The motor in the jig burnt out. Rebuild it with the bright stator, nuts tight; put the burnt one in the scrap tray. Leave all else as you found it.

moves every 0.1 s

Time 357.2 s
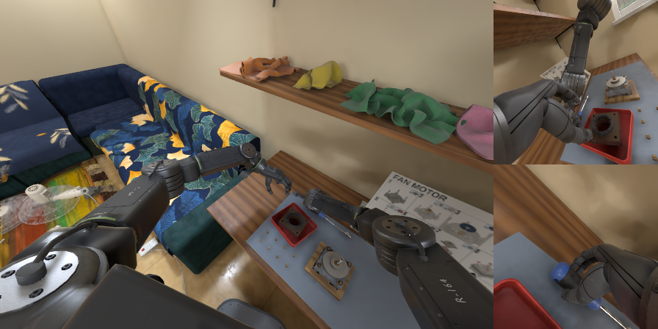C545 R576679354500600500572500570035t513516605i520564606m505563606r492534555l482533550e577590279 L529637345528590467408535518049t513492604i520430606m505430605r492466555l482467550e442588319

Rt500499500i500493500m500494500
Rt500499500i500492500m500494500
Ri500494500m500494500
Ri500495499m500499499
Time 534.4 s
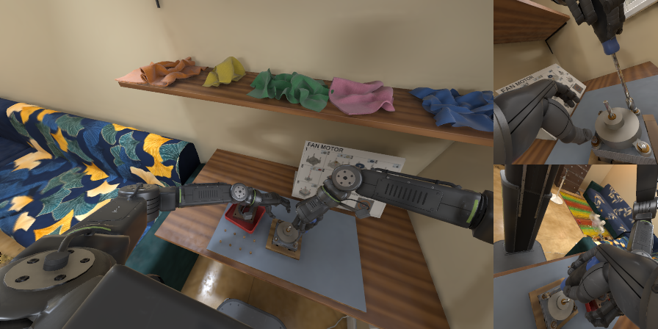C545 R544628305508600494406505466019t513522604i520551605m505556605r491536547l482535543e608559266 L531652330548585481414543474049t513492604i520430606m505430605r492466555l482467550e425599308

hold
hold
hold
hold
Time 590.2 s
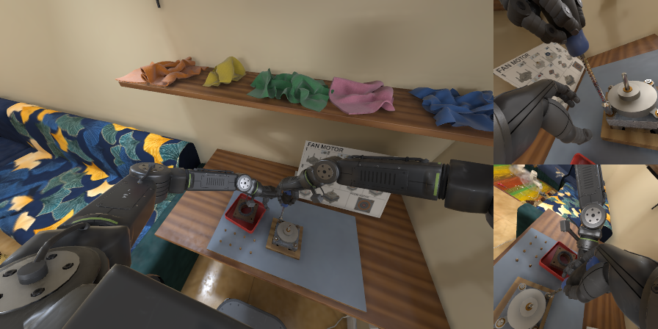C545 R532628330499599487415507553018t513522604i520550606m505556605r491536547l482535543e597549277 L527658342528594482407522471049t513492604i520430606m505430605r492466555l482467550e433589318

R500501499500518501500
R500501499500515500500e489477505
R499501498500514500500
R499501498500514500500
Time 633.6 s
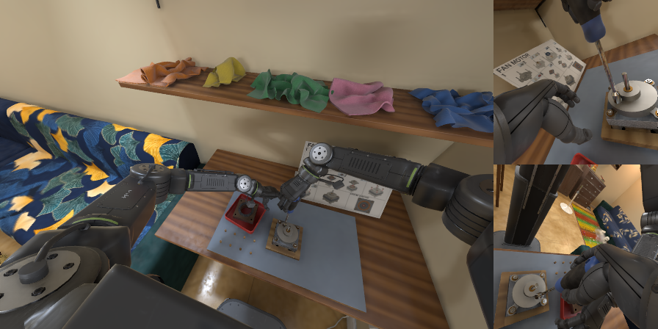C545 R535627324501600500413501451033t512517604i520562605m505562605r492534556l482533550e592559280 L527659342528594482407522471049t513492604i520430606m505430605r492466555l482467550e433589317

Rt500504500i500495500m500495500
Rt500499500i500495500m500495500
Ri500495500m500495500
Ri500495500m500495500
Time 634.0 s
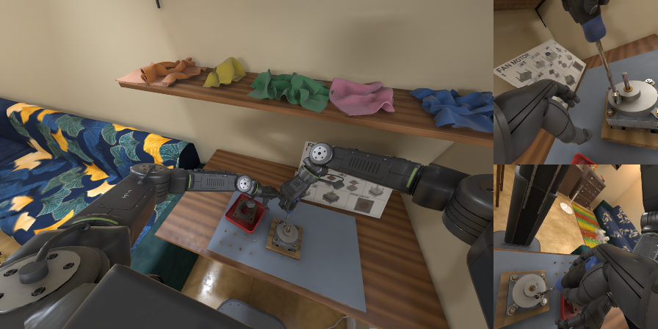C545 R535627324501600500413501451027t512517604i520557605m505556605r492534556l482533550e592559280 L527659342528594482407522471049t513492604i520430606m505430605r492466555l482467550e433589317

Ri500495500m500495500
Ri500499500m500499500
Rt501508499i500499499m500499499r500500499
Rt501514498i499497499m500497498r500500497l501500498
Rt502516497i499494498m500494497
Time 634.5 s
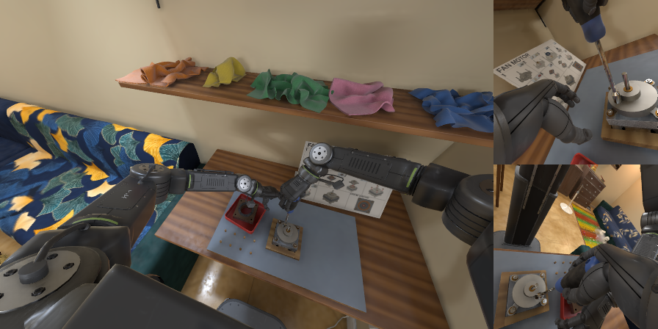C545 R535627324501600500413501451024t512518604i520555605m505555605r492534554l482533549e592559280 L527659342528594482407522471049t513492604i520430606m505430605r492466555l482467550e433589317

Ri499493498m500493497
Rt501514497i499491498m500492497r500500498l501500498
Ri499492498r500500498
Rr500500498l500500498
hold
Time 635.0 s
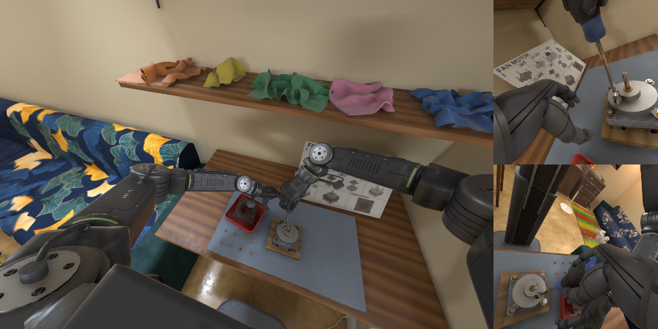C545 R535627324501600500413501451023t513518604i520554605m505554605r492534551l482533546e592559280 L527659342528594482407522471049t513492604i520430606m505430605r492466555l482467550e433589317

Rr500500498l500500498
hold
hold
Rr500501498l500501498
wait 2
R500495499
R499491500r500501499l500501500
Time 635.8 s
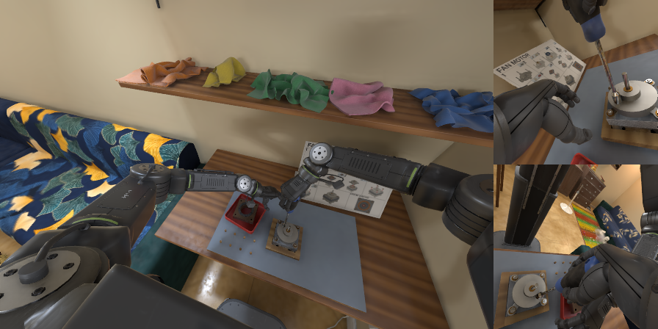C545 R535627324501600500413501451023t513518604i520554605m505554605r492535548l482534543e592559280 L527659342528594482407522471049t513492604i520430606m505430605r492466555l482467550e433589317

R497491504
R494495509e488498508
R491498513
R490500515
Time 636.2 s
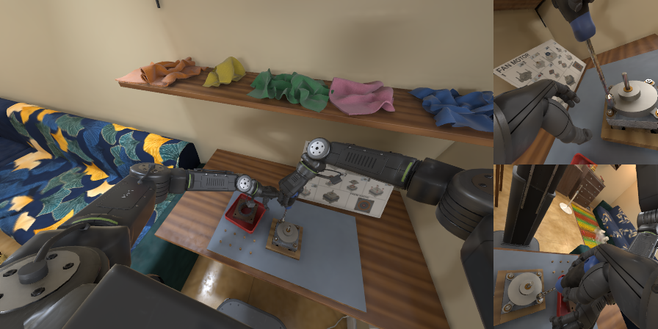C545 R533625327501600500413500451023t513518604i520554605m505554605r492536547l482535543e590558282 L527658342528594482407522470049t513492604i520430606m505430605r492466555l482467550e433589317

R493500511
R496500505501501501500
hold
hold
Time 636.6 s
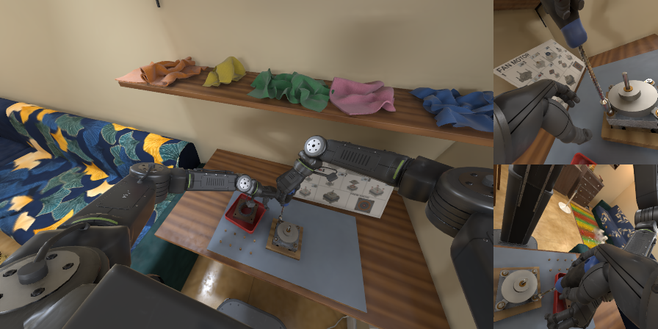C545 R532625330500600500413500452023t513518604i520554605m505554605r492536547l482535543e587559283 L527658342528594482407522470049t513492604i520430606m505430605r492466555l482467550e433589317

hold
hold
R501501499500500499500
R501502498
R501502498
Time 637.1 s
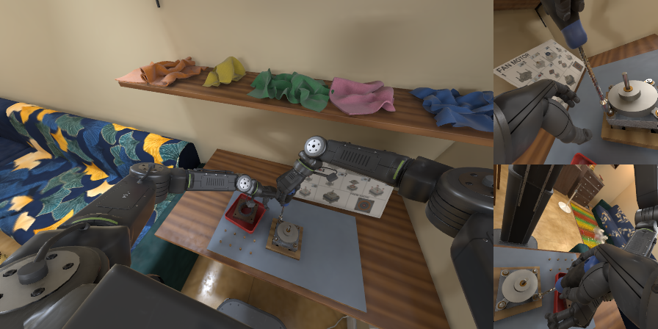C545 R532625330500600500412500452023t513518604i520554605m505554605r492536547l482535543e587559283 L527658342528594482407522471049t513492604i520430606m505430605r492466555l482467550e433589317

hold
hold
hold
R500503498t500517495i499491497m499492497
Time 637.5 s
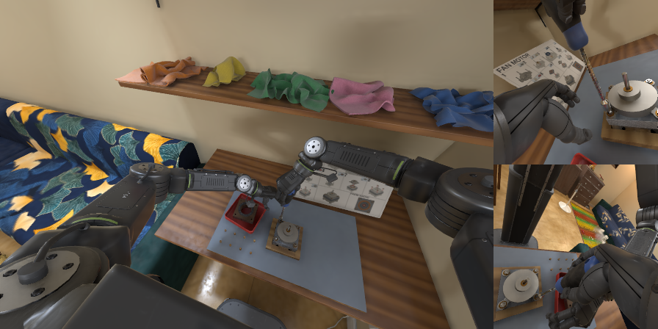C545 R532626330500600500412501452023t513518604i520554605m505554605r492536547l482535543e587559283 L527658342528594482407522471049t513492604i520430606m505430605r492466555l482467550e433589317

R500506498t501522493i498489496m499489496
R500508498t501523493
R500507499t502523493i498488496m500488495
R500504499
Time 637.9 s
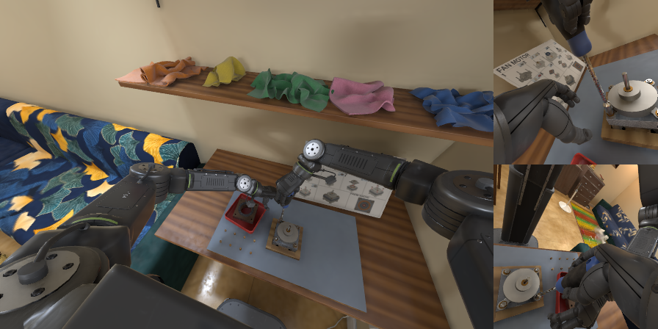C545 R532628330500600500412500452022t511519604i521554605m505554605r492536547l482535543e587560283 L527658342528594482407522471049t513492604i520430606m505430605r492466555l482467550e433589317

Rt503523493
hold
hold
R501502500500524500500e516495490
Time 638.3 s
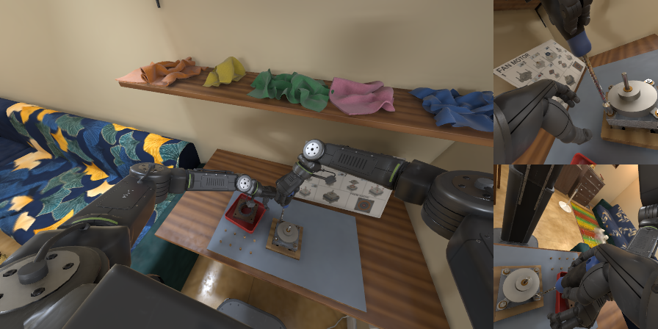C545 R532628330500600501412501452022t512519604i521553605m505553605r492536547l482535543e587561283 L527658342528594482407522471049t513492604i520430606m505430605r492466555l482467550e433589317

R501502500500545500500
R501501499500544500500
R501501498500528501500
hold
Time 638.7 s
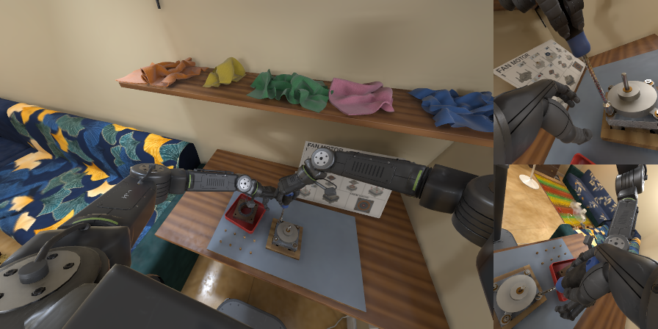C545 R532629330501600500400501492022t511519604i521553605m505553605r492536547l482535543e594558279 L527659342528594482407522471049t513492604i520430606m505430605r492466555l482467550e433589318

hold
Rt505523493m499489496
hold
R500501499500513500500e504492498
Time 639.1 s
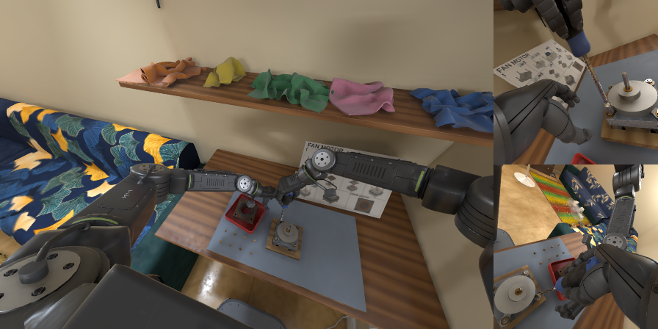C545 R532629330500600500400500494022t512519604i521553605m505553605r492536547l482535543e595558278 L527659342528594482407522471049t513492604i520430606m505430605r492466555l482467550e433589317

R501502500500536500500
R501501500500545500500
R501501499500535501500
hold
